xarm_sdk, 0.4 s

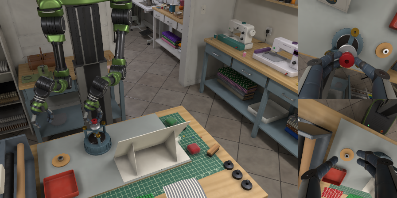R 450 -410 1085, -1 0 -100, -47 88 1, 45, tips 0 -32 145, 12 30 146, -12 30 146. L 512 -141 1056, 0 1 -100, 23 -97 -1, 27, tips 0 23 144, 12 -21 146, -12 -22 146. Base. Camera 1696 -335 1971, -76 35 -55, 42 91 0
right.set_servo_cartesian([450.5, -410.3, 1085.3, 179.6, -0.4, -152.2])
right.set_gripper_position(303)
right.move_thumb(0.0, -31.6, 145.3)
right.move_index(11.5, 30.4, 146.3)
right.move_middle(-11.5, 30.4, 146.3)
left.set_servo_cartesian([512.5, -141.0, 1056.3, -179.4, 0.1, 13.6])
left.set_gripper_position(180)
left.move_thumb(0.0, 22.7, 144.5)
left.move_index(11.5, -20.7, 146.4)
left.move_middle(-11.5, -21.5, 146.1)
base.move(0.0, 0.0, 0.0)

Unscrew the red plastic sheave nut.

right.set_servo_cartesian([451.0, -410.4, 1085.1, 179.6, -0.3, -152.2])
right.set_gripper_position(304)
right.move_thumb(0.0, -31.8, 145.3)
right.move_index(11.5, 30.5, 146.0)
right.move_middle(-11.5, 30.5, 146.0)
left.set_servo_cartesian([513.0, -142.4, 1056.8, -180.0, 0.2, 33.9])
left.set_gripper_position(195)
left.move_thumb(0.0, 24.7, 144.5)
left.move_index(11.5, -22.1, 146.5)
left.move_middle(-11.5, -22.9, 146.1)
base.move(0.1, -0.2, 0.0)
